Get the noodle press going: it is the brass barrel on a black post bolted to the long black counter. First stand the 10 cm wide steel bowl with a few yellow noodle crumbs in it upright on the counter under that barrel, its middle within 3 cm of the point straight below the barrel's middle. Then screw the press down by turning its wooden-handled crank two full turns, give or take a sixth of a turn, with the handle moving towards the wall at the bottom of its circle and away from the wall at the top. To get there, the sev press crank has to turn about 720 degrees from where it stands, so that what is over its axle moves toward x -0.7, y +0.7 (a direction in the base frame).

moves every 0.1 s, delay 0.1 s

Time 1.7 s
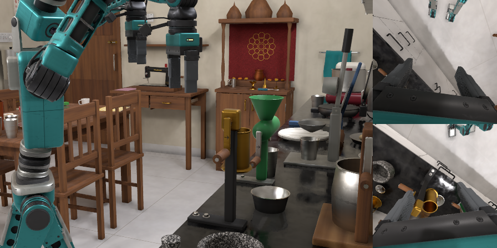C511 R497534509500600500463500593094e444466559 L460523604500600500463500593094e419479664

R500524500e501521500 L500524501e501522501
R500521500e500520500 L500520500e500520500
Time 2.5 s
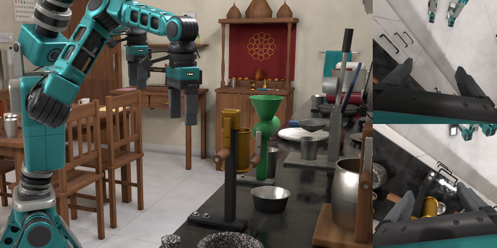C511 R497552509500600500463500593094e444484559 L460542604500600500463500593094e419498664

R500520500e500520500 L500520500e500520500
R500520500e500520500 L500520500e500520500
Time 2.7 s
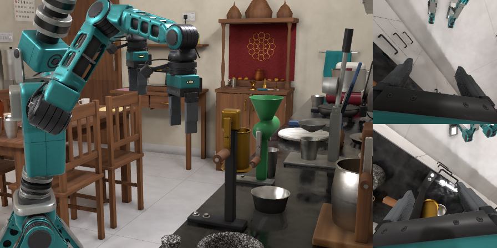C511 R497557509500600500463500593094e444489559 L460546604500600500463500593094e419502664

R500519500e500520500 L500519500e500520500
R500516500e499519500 L500516500e499519499
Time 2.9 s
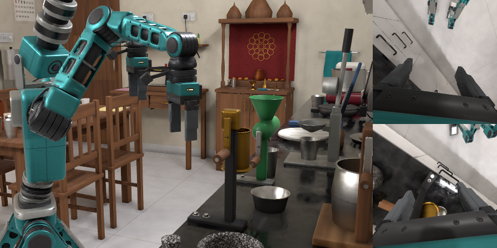C511 R497561509500600500463500593094e444493559 L460551604500600500463500593094e419506664

R500511500e498516499 L500511500e499515498
Re498508499
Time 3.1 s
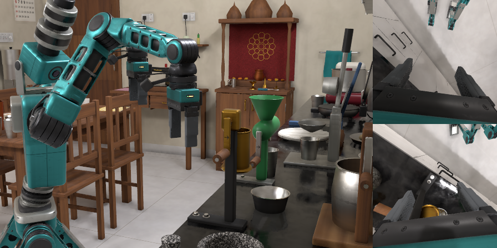C511 R497564509500600500463500593094e444497559 L460553604500600499463501593094e419510664

hold
hold
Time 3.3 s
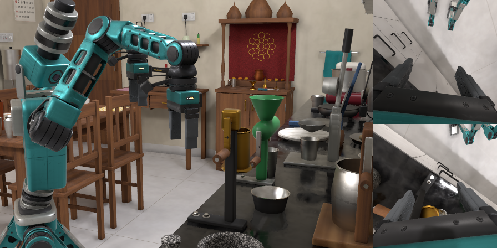C511 R497564509500600500463500593094e444497559 L460553604500600500463500593094e419510664

hold
hold
R505505506500500496492
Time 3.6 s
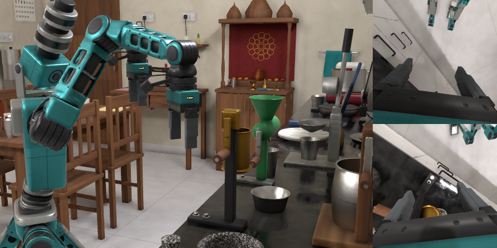C511 R497564509500600500463500593094e444497559 L460553604500600500463500593094e419510664

R511510513501501492477
R517515520501501487500
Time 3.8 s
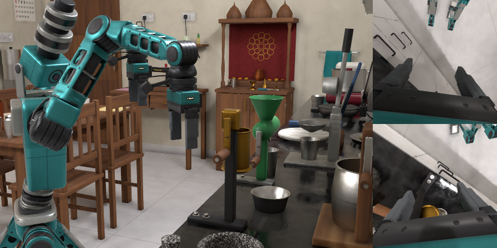C511 R498565510502600500463501593094e443497559 L460553604500600500463500593094e419510664

R522519524501501483465
R524520526501501481500e488500512
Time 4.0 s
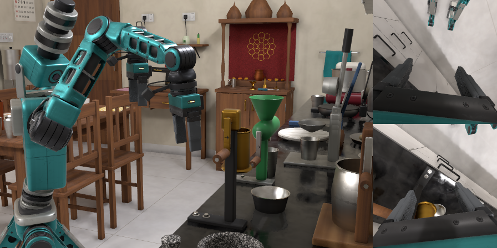C511 R502568514512599501464504593082e442498562 L460553604500600500463500593094e419510664

R524520527501501481468
R525520526502501482500
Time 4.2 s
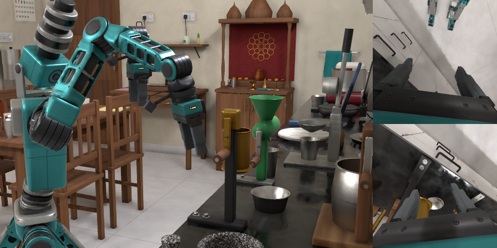C511 R509574522529596501466509594059e438498566 L460553604500600500463500593094e419510664

R527519524502501481479
R529520521501501481500
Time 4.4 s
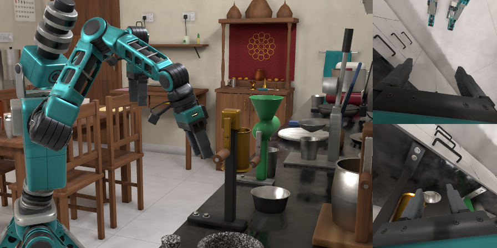C511 R515578527542591502468513594041e438498567 L460553604500600500463500593094e419510664

R530520519501501482500e507493480
R529518515502500484500e513493471
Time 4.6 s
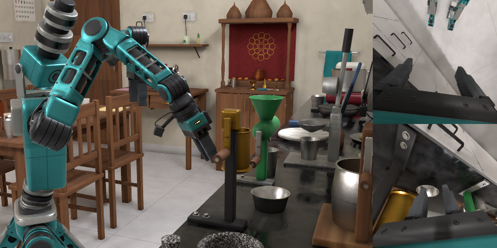C511 R521582531554584502471517594034e439497564 L460553604500600500463500593094e419510664

R525516510502500486500e518502485
R524516508501501488500e523519514
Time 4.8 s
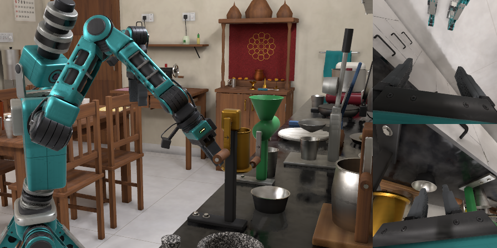C511 R527586534563577503474518595034e443497560 L460553604500600500463500593094e419510664

R529517506501500487500
R533517504502499486500
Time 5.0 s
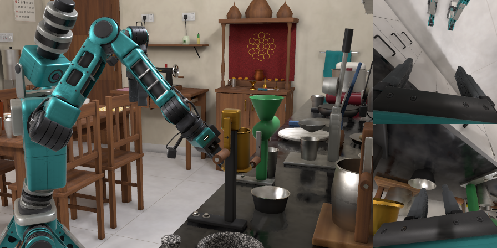C511 R532590536570572503476520595034e449504566 L460553604500600500463501593094e419510664

R529514500502500488500
R520510499501500492500
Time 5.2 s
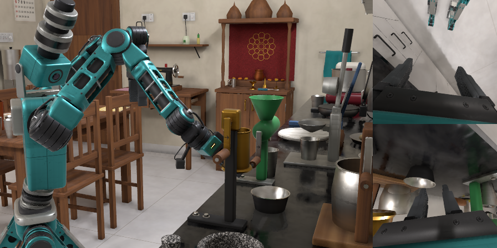C511 R539594536576564504478521595034e455512570 L461553604500600500463500593094e419510664

R510505500
hold
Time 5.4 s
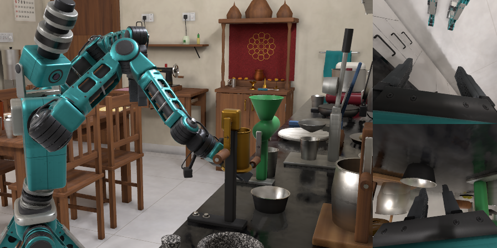C511 R543596536579561504478522595034e458515571 L460553604500600500463500593094e419510664

hold
R500500500
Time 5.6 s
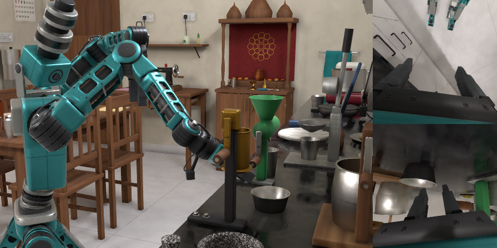C511 R543596536580560504479522595034e458515571 L460553604500600500463500593094e419510664

R502501500
R507505500
R512509500
